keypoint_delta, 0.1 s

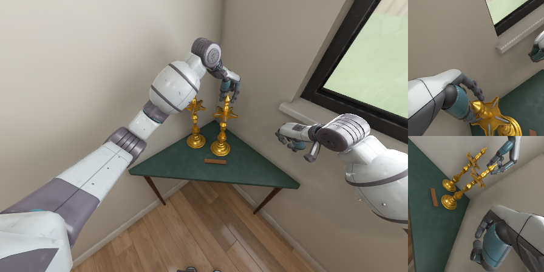R 375 507 403, 30 94 17, -49 0 87, 0, tips 24 45 133, 27 71 136, 9 55 93. L 114 402 608, 0 100 0, -81 0 -59, 5, tips 1 -39 154, 43 -74 155, 9 -55 87. Base. Head 6 48. Camera 804, 0 74 67, 100 0 0

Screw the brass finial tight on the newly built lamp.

R500500500t500500500i500500500m500500500 L500500500492500494509500506t509509500i493491500m500500499 E500500
